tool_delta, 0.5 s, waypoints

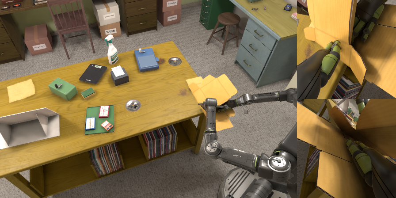R 496 1414 1057, -39 92 2, -92 -39 6, 29, tips 56 104 74, 29 143 97, 3 153 102, -13 144 98, -39 123 85. L 363 1328 964, -10 98 -19, -16 -21 -97, 22, tips 42 -110 67, 25 -144 94, 4 -151 105, -17 -145 97, -40 -122 85. Base. Camera 2125, -2 76 65, 100 3 0

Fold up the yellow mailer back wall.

R508495509507501496485t500500501i497499502m519488510r500496504 L504499507496500501505t514506507i510502502m500497496r500501501l500500500 B500500500
